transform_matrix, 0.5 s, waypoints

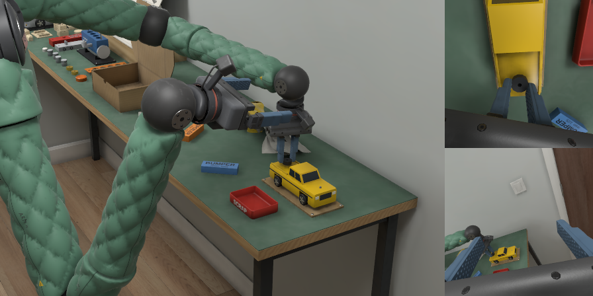R 536 -463 443, 92 33 -20, 29 -94 -21, 110. L 792 -5 76, -1 2 -100, -100 7 2, 23. Base. Camera 71 -1605 935, 29 85 -43, 95 -32 0
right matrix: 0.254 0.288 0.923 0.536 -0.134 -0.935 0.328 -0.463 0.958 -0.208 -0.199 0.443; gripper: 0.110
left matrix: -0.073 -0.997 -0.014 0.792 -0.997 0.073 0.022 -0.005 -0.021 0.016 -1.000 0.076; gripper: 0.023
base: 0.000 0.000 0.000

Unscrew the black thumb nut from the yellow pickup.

right matrix: 0.256 0.287 0.923 0.536 -0.135 -0.935 0.328 -0.464 0.957 -0.208 -0.200 0.442
left matrix: 0.820 -0.573 0.003 0.796 -0.573 -0.820 0.003 -0.011 0.001 -0.004 -1.000 0.078; gripper: 0.012
